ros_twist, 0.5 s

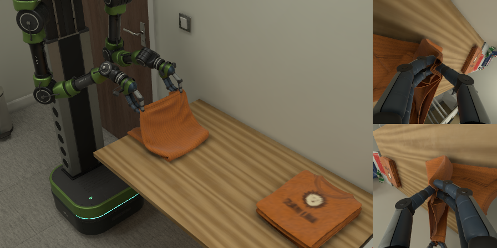R 499 13 976, 63 7 -78, -77 -9 -63, 0, tips 0 -8 146, 12 6 147, -12 6 147. L 496 250 976, 61 16 -78, 75 20 63, 0, tips 0 7 146, 12 -6 147, -12 -6 147. Base. Camera 1906 -1003 2109, -60 55 -58, 68 73 0

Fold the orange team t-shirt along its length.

right_twist: {linear: {x: -0.046, y: 0.000, z: -0.083}, angular: {x: 0.00, y: -0.12, z: 0.00}}
right_gripper: {position: 0.000}
right_thumb: {thumb_x: 0.000, thumb_y: 0.000, thumb_z: 0.000}
right_index: {index_x: 0.000, index_y: 0.000, index_z: 0.000}
right_middle: {middle_x: 0.000, middle_y: 0.000, middle_z: 0.000}
left_twist: {linear: {x: -0.045, y: -0.005, z: -0.083}, angular: {x: 0.04, y: -0.11, z: -0.02}}
left_gripper: {position: 0.000}
left_thumb: {thumb_x: 0.000, thumb_y: 0.000, thumb_z: 0.000}
left_index: {index_x: 0.000, index_y: 0.000, index_z: 0.000}
left_middle: {middle_x: 0.000, middle_y: 0.000, middle_z: 0.000}
cmd_vel: {linear: {x: 0.000, y: 0.000}, angular: {z: 0.000}}
